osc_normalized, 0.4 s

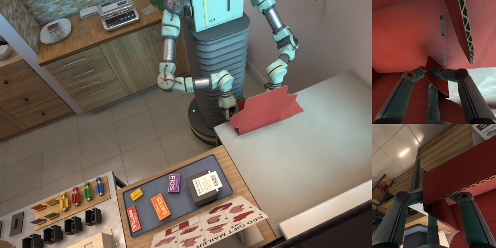R 475 -116 810, 29 1 -96, 82 51 25, 4, tips 0 -10 142, 11 9 143, -6 -1 140. L 548 91 820, 31 -12 -94, -30 93 -22, 0, tips 0 5 143, 4 -8 146, -5 -6 145. Base. Camera 1108 -426 1802, -57 6 -82, 32 93 -16

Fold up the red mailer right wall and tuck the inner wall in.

[-0.001, 0.000, 0.008, 0.000, 0.000, 0.000, 0.91, 0.000, 0.000, 0.000, 0.000, 0.000, 0.000, 0.000, 0.000, 0.000, -0.002, -0.002, 0.001, 0.000, 0.000, 0.000, 0.56, 0.000, 0.000, 0.000, 0.000, 0.000, 0.000, 0.000, 0.000, 0.000, 0.000, 0.000, 0.000]
